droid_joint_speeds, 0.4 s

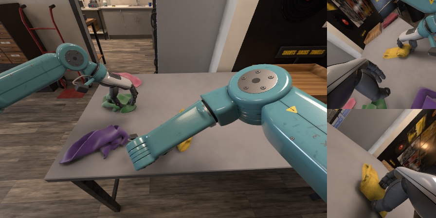R joints 106 -6 -120 101 61 -115 154, 485 -62 849, 30 -30 -91, 64 -64 42, 44, tips 15 17 125, 21 77 126, 4 77 126. L joints 93 43 -72 92 94 -66 -17, 572 147 953, 0 0 -100, -46 89 0, 26, tips 15 -26 124, 21 -67 125, 4 -67 125. Torso joints 221. Base. Head 0 43. Camera 188 0 1280, 73 0 -68, 0 -100 0

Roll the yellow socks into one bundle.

[-0.01, 0.01, -0.01, -0.01, -0.01, 0.01, -0.01, 0.85, 0.001, 0.027, -0.003, 0.000, -0.028, -0.002, 0.000, -0.021, -0.001, 0.00, 0.00, 0.00, 0.00, 0.00, 0.00, 0.00, 0.73, 0.000, 0.000, 0.000, 0.000, 0.000, 0.000, 0.000, 0.000, 0.000, 0.000, 0.000, 0.000, 0.000, 0.00, 0.00]
